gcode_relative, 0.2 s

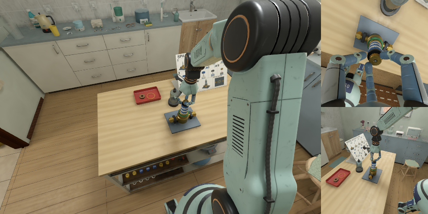R 477 -95 991, 0 0 -100, -13 -99 0, 31, tips 0 -29 144, 22 10 143, -15 -8 136. Base. Camera 42 188 1553, 60 -19 -77, -30 -96 0

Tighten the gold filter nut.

G91 G1 X0.0 Y0.0 Z0.0 A0.0 B0.0 C0.0 S41.0
M100 (thumb) 0.0 4.7 0.4
M100 (index) 4.4 4.9 1.5
M100 (middle) -6.8 6.7 4.3
M100 (base) -0.3 0.0 0.0
